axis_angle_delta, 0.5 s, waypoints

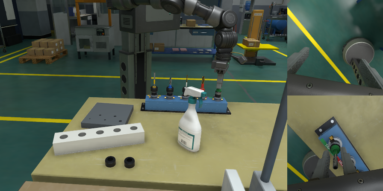R 620 -50 135, 0 0 -100, 43 -90 0, 24. L 376 510 441, 0 0 -100, 0 -100 0, 110. Base. Camera 1182 -933 503, -73 56 -39, 61 79 0

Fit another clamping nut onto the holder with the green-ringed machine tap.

right position: -0.6 -2.2 7.2; rotation: -0.01 0.36 -0.93 1.6
left position: 0.0 0.0 0.0; rotation: 0.28 -0.80 -0.53 0.1
base: 0.0 0.0 0.0
